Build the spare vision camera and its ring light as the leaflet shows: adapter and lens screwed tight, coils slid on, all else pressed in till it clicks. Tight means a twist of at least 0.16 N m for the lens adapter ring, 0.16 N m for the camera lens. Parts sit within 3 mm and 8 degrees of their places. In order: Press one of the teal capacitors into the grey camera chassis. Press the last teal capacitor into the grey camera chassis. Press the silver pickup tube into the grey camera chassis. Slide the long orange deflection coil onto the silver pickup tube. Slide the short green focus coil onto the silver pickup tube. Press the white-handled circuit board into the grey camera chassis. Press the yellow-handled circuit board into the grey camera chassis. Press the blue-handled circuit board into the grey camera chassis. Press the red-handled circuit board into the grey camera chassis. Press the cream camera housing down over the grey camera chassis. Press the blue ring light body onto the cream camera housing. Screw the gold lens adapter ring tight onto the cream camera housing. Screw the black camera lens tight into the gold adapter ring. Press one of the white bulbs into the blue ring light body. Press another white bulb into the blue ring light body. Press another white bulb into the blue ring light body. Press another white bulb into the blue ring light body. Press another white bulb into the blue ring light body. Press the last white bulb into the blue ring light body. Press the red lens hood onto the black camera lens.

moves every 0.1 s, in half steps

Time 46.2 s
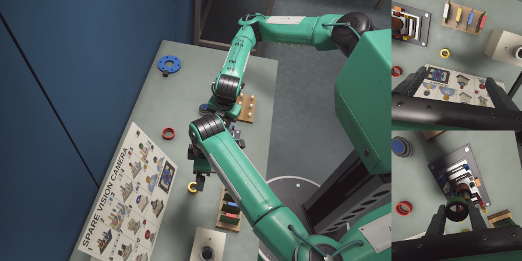C556 R535737413500600500588500453039e565693500 L514710354500600499486499401110e563646274

R518518480
R508516495
hold
hold
hold
R502500498
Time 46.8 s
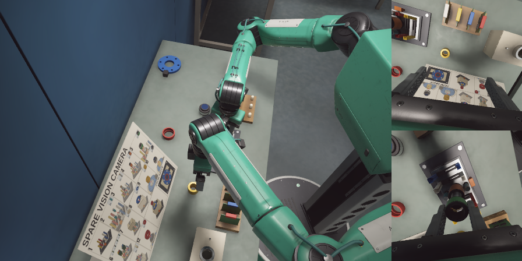C556 R537740410500600500588500453039e565695498 L514710354500600499486499401110e563646274

R502504498502500500500
R502508500
R502512500
R502522498
R502530498
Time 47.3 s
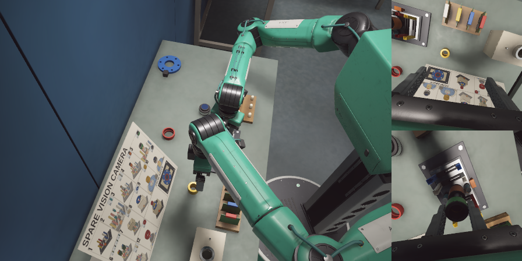C556 R537744410501600501588500453039e565697498 L514710354500600499486499401110e563646274

R502532498
R502528498
R502520498
R502512500
R504506500
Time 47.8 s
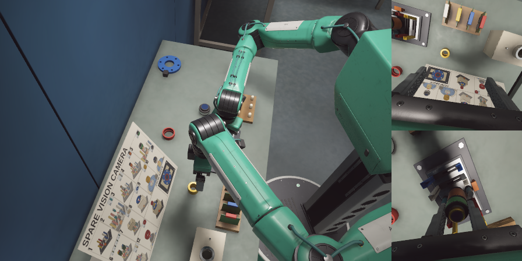C556 R536751410501600501588500453039e567699497 L514710354500600499486499401110e563646274

R504504498
R502502498
hold
hold
R502502498500500500510
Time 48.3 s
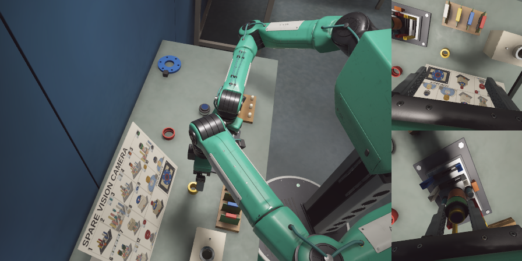C556 R537751410500600500588500453039e567699498 L514710354500600499486499401110e563646274

R502502498500500500509
hold
hold
R504482500 L510494499500492500500
R502454504500502500500e486478503 L518486503500480500500
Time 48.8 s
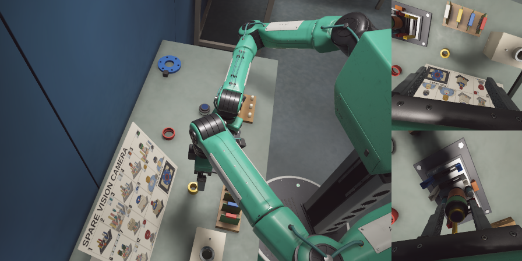C556 R537749410501600500588500453048e567699498 L515709354500600499490499400110e563646274

R490438521500518500500 L529492506500464500460
R472440550500542500500 L541510507500450500460
R458454576500560500494 L549528508502440500460
R451472586500568500500 L551538510502436500500
R451488586500568500500 L551544510500436500460
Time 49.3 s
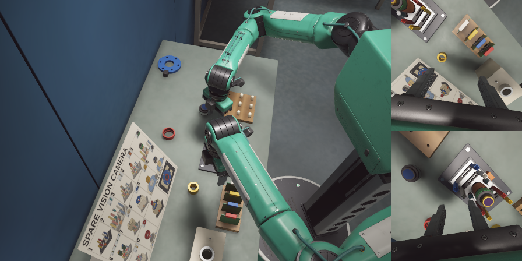C556 R527738427500600500558500419042e570690507 L526715356500600499539499408071e564648272

R449496588500570500500 L551550510500436500470
R451504586502570500500 L549552510502436500500
R451506586502570500500 L549558508502436500500
R451510586500570500500 L549560508500436500500
R451512586500570502500 L549564508500436500500
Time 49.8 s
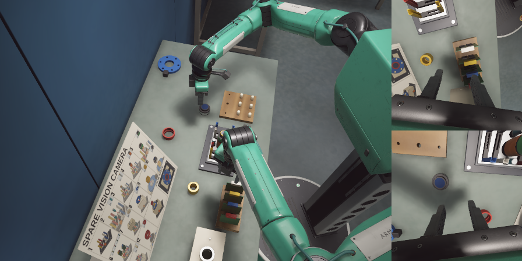C556 R513740451501600500497500400042e578684516 L539730359500600500584500445052e565657271

R451514588500570502500 L547568508500440500500
R449516588500570500500 L543570507502448500500
R449518588500570500500 L531560506502462500500
R451520586502570500500 L518544501500478500500
R451522588502570500500e494502495 L510526499500490502500
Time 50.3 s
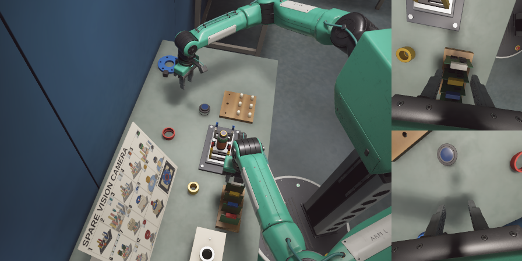C556 R499745475501600500437500423042e581683518 L546745361500600500598500478052e566669272

R449524586500570502500
R449524586500570502500 L502500498500500500500
R451528586502570500500 L502498498
R451530586502570500500
R451534584502568502500
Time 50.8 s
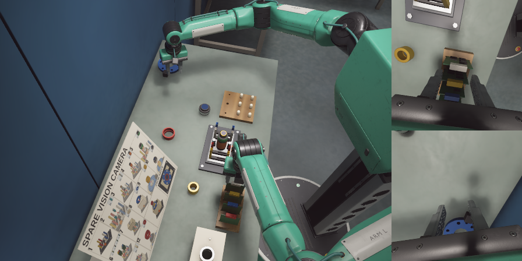C556 R485754499501600500403501477042e577686514 L546746361500600500598500479052e567669272

R450538582500566502500
R456540574500560502500
R466538557502548502500
R479530534502530502500
R491520515502514502500
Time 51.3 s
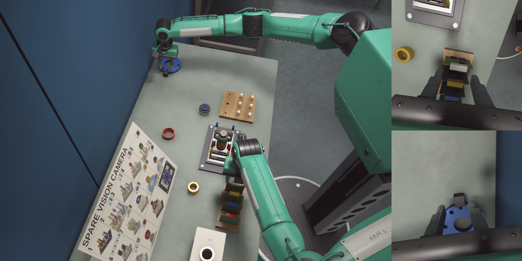C556 R476764514500600499402500520042e568690505 L546746361500600500598500479052e567669272

hold
R502498500502500500500
hold
hold
hold
hold
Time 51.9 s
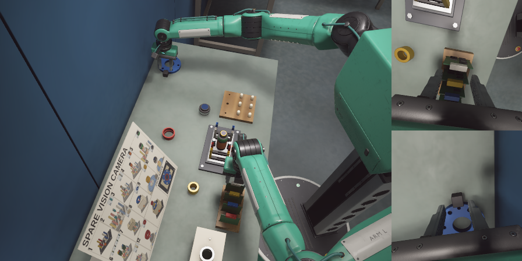C556 R475764515500600500402500520042e566690503 L546746361500600500598500479052e567669272

hold
L506498498
hold
L504498498
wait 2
L504514506
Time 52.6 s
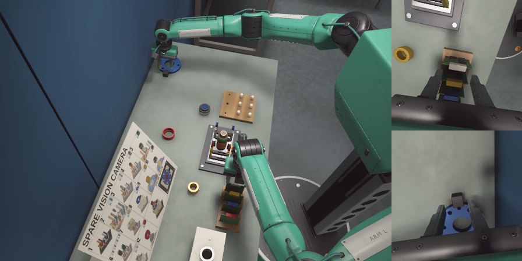C556 R475764515500600500402500520042e566690503 L547746361500600500598500479052e567669272

L507530511
L507536509
L502530504
L502516500
hold
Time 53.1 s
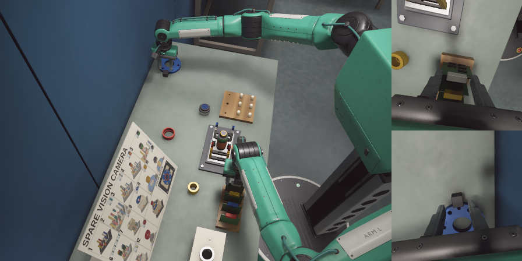C556 R475764514500600500402500520042e566690503 L547753363500600500598500479052e567674274

hold
L502498498500502500460
L502498498500502500460
L502500498500500502460
L504498498500498502490
